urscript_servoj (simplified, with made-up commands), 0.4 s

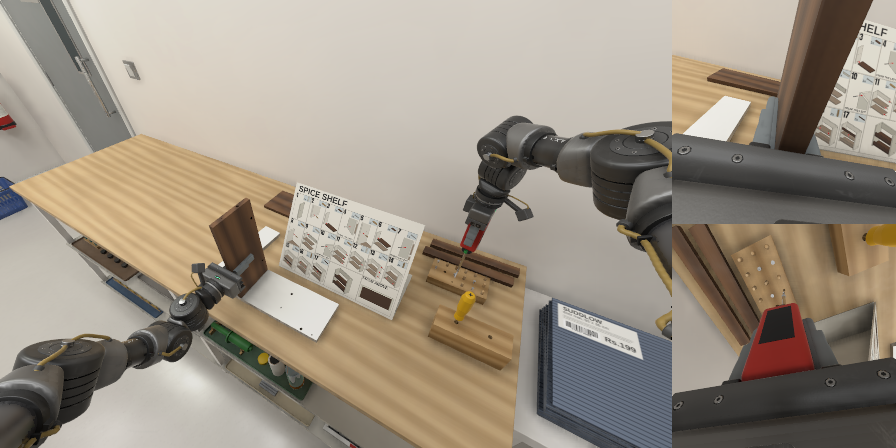R joints 97 31 -124 52 -69 22 68, 643 -432 235, 0 -1 -100, -72 70 0, 42. L joints 49 25 -107 45 50 10 -94, 719 202 135, 83 -57 0, -57 -83 0, 15. Torso joints 930. Base. Head -6 42. Camera 134 -9 773, 74 -7 -67, -10 -100 0
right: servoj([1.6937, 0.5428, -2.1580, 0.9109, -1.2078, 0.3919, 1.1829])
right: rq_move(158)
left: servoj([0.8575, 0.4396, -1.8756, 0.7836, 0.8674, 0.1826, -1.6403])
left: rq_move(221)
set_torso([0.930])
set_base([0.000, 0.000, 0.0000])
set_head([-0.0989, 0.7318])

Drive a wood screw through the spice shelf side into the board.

right: servoj([1.6996, 0.5520, -2.1524, 0.9300, -1.2103, 0.3824, 1.1900])
right: rq_move(181)
left: servoj([0.8963, 0.4889, -1.8941, 0.9015, 0.8392, 0.1307, -1.6447])
left: rq_move(255)
